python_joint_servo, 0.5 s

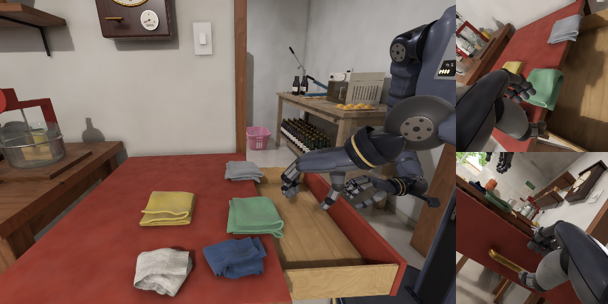R joints -21 22 -62 91 -110 -68 119, 279 -57 741, 78 4 -62, 62 3 78, 41, tips 15 19 124, 21 75 125, 4 75 125, -13 76 121, -27 78 110. L joints 46 54 -58 105 66 -45 -2, 548 176 918, 12 -11 -99, -70 70 -16, 49, tips 15 -15 124, 21 -79 125, 4 -79 125, -13 -79 122, -27 -81 109. Torso joints 734. Base. Camera 720 548 1161, -1 -94 -35, -100 2 -3
right.servo_j([-0.364, 0.382, -1.084, 1.592, -1.922, -1.186, 2.072])
right.gripper.move(0.041)
right.move_thumb(0.015, 0.019, 0.124)
right.move_index(0.021, 0.075, 0.125)
right.move_middle(0.004, 0.075, 0.125)
right.move_ring(-0.013, 0.076, 0.121)
right.move_little(-0.027, 0.078, 0.110)
left.servo_j([0.798, 0.942, -1.009, 1.835, 1.154, -0.778, -0.029])
left.gripper.move(0.049)
left.move_thumb(0.015, -0.015, 0.124)
left.move_index(0.021, -0.079, 0.125)
left.move_middle(0.004, -0.079, 0.125)
left.move_ring(-0.013, -0.079, 0.122)
left.move_little(-0.027, -0.081, 0.109)
torso.move(0.734)
base.move(0.000, 0.000, 0.000)

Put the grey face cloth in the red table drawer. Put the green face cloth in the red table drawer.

right.servo_j([-0.451, 0.548, -1.012, 1.968, -1.769, -1.076, 1.857])
right.gripper.move(0.056)
right.move_thumb(0.015, 0.012, 0.124)
right.move_index(0.021, 0.083, 0.125)
right.move_middle(0.004, 0.082, 0.125)
right.move_ring(-0.013, 0.082, 0.122)
right.move_little(-0.027, 0.085, 0.109)
left.servo_j([0.448, 0.918, -0.827, 2.028, 0.481, -0.634, 0.531])
left.gripper.move(0.058)
left.move_thumb(0.015, -0.010, 0.124)
left.move_index(0.021, -0.084, 0.125)
left.move_middle(0.004, -0.084, 0.125)
left.move_ring(-0.013, -0.084, 0.122)
left.move_little(-0.028, -0.087, 0.109)
